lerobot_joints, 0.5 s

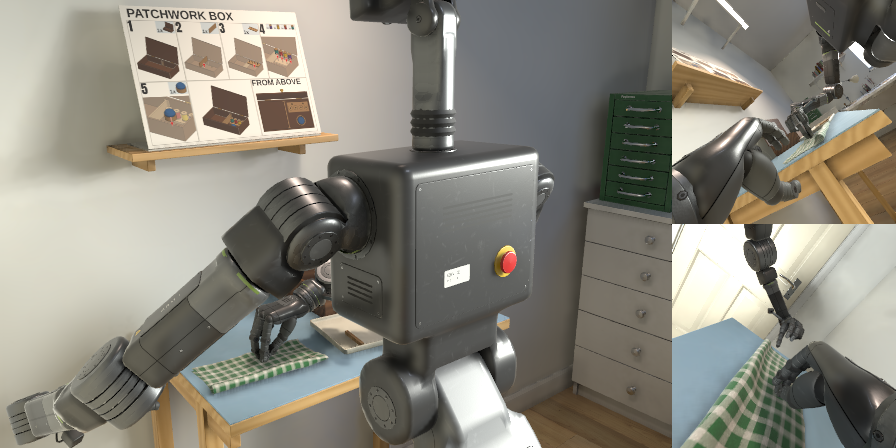R joints 31 17 -50 88 86 -52 -60, 384 94 20, 0 47 -88, 0 88 47, 0, tips 15 42 124, 24 50 126, 7 50 125, -10 41 61, -21 40 55. L joints 27 44 -35 43 -32 101 62, 391 310 18, 7 -83 -56, -4 56 -83, 55, tips 15 -12 124, 24 -81 125, 6 -82 126, -10 -40 66, -22 -40 59. Torso joints 321. Base. Camera -631 630 604, 79 -56 -26, -59 -81 -2
{"right_j1.pos": 30.8, "right_j2.pos": 17.1, "right_j3.pos": -50.4, "right_j4.pos": 88.4, "right_j5.pos": 85.6, "right_j6.pos": -51.6, "right_j7.pos": -60.4, "right_grip.pos": 0, "right_thumb_x.pos": 14.9, "right_thumb_y.pos": 41.7, "right_thumb_z.pos": 124.3, "right_index_x.pos": 23.9, "right_index_y.pos": 50.3, "right_index_z.pos": 125.6, "right_middle_x.pos": 6.5, "right_middle_y.pos": 50.3, "right_middle_z.pos": 125.1, "right_ring_x.pos": -9.7, "right_ring_y.pos": 41.4, "right_ring_z.pos": 60.8, "right_little_x.pos": -21.4, "right_little_y.pos": 40.3, "right_little_z.pos": 55.1, "left_j1.pos": 27.4, "left_j2.pos": 44.4, "left_j3.pos": -34.8, "left_j4.pos": 43.2, "left_j5.pos": -32.3, "left_j6.pos": 100.6, "left_j7.pos": 62.2, "left_grip.pos": 57, "left_thumb_x.pos": 14.6, "left_thumb_y.pos": -11.5, "left_thumb_z.pos": 124.1, "left_index_x.pos": 23.9, "left_index_y.pos": -81.4, "left_index_z.pos": 125.4, "left_middle_x.pos": 6.3, "left_middle_y.pos": -82.0, "left_middle_z.pos": 125.5, "left_ring_x.pos": -9.8, "left_ring_y.pos": -40.2, "left_ring_z.pos": 66.2, "left_little_x.pos": -21.5, "left_little_y.pos": -39.5, "left_little_z.pos": 59.2, "t1.pos": 321.2, "forward.pos": 0.0, "left.pos": 0.0, "turn_left.pos": 0.0}

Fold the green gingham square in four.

{"right_j1.pos": 30.5, "right_j2.pos": 16.5, "right_j3.pos": -50.5, "right_j4.pos": 87.2, "right_j5.pos": 85.6, "right_j6.pos": -51.3, "right_j7.pos": -61.4, "right_grip.pos": 0, "right_thumb_x.pos": 16.5, "right_thumb_y.pos": 55.1, "right_thumb_z.pos": 119.6, "right_index_x.pos": 21.9, "right_index_y.pos": 43.9, "right_index_z.pos": 123.1, "right_middle_x.pos": 5.5, "right_middle_y.pos": 43.9, "right_middle_z.pos": 122.1, "right_ring_x.pos": -9.7, "right_ring_y.pos": 41.5, "right_ring_z.pos": 60.3, "right_little_x.pos": -20.9, "right_little_y.pos": 39.6, "right_little_z.pos": 54.7, "left_j1.pos": 27.4, "left_j2.pos": 44.3, "left_j3.pos": -34.8, "left_j4.pos": 43.1, "left_j5.pos": -32.3, "left_j6.pos": 100.6, "left_j7.pos": 62.2, "left_grip.pos": 58, "left_thumb_x.pos": 14.7, "left_thumb_y.pos": -12.2, "left_thumb_z.pos": 124.1, "left_index_x.pos": 23.8, "left_index_y.pos": -81.3, "left_index_z.pos": 125.3, "left_middle_x.pos": 6.3, "left_middle_y.pos": -81.6, "left_middle_z.pos": 125.5, "left_ring_x.pos": -9.9, "left_ring_y.pos": -40.3, "left_ring_z.pos": 65.4, "left_little_x.pos": -21.1, "left_little_y.pos": -39.6, "left_little_z.pos": 58.9, "t1.pos": 321.2, "forward.pos": 0.0, "left.pos": 0.1, "turn_left.pos": 0.0}
